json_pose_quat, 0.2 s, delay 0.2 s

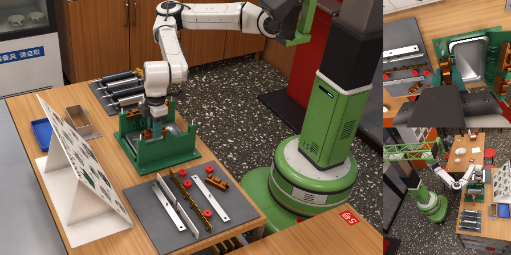R 796 47 963, 0 0 -100, 1 -100 0, 25. Base. Camera 1322 1177 1953, -40 -68 -61, -88 46 6
{"arm": {"position": [0.796, 0.047, 0.963], "rotation": [0.002, -1.000, -0.007, 0.000], "gripper": 0.025}, "base": [0.000, 0.000, 0.000]}

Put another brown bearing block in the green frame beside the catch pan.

{"arm": {"position": [0.795, 0.047, 0.962], "gripper": 0.000}}
